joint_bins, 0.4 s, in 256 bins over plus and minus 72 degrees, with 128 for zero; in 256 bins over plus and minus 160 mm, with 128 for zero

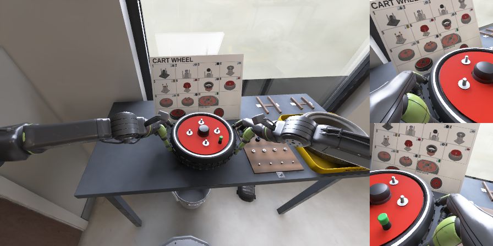R joints 67 75 -80 124 55 -44 75, 454 -224 67, 4 46 -89, 100 -10 0, 70, tips 22 -9 124, 19 107 124, 6 44 74, -10 40 66, -21 39 60. L joints 83 40 -96 115 -134 51 -87, 482 20 69, -5 -45 -89, -99 10 0, 72, tips 20 12 123, 18 -107 123, 6 -44 74, -10 -40 66, -21 -39 59. Torso joints 352. Base. Head -4 45. Camera 104 -7 524, 70 -5 -71, -7 -100 0

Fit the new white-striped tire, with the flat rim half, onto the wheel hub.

128 132 128 127 134 131 122 127 125 125 128 128 128 128 128 128 128 128 128 128 128 128 128 129 132 128 129 131 126 125 112 125 130 128 127 127 127 128 128 128 128 128 128 128 128 128 128 128 128 128 128 128
